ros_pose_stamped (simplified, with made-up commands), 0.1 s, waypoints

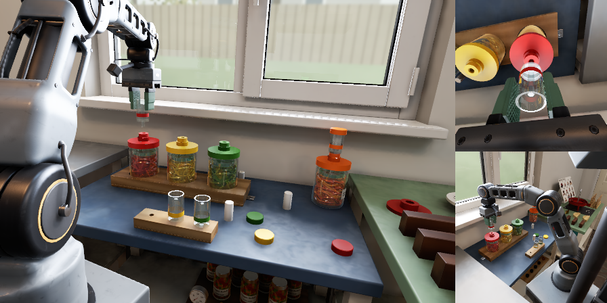R 519 195 241, -1 -1 -100, -19 98 0, 33. Base. Camera -116 -356 338, 88 38 -27, 41 -91 5
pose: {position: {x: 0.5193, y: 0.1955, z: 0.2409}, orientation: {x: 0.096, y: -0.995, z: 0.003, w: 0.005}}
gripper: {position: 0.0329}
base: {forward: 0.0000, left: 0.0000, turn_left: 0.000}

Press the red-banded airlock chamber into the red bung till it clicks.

pose: {position: {x: 0.5202, y: 0.1960, z: 0.2399}, orientation: {x: 0.090, y: -0.996, z: -0.001, w: 0.002}}
gripper: {position: 0.0198}
base: {forward: -0.0005, left: 0.0000, turn_left: 0.001}
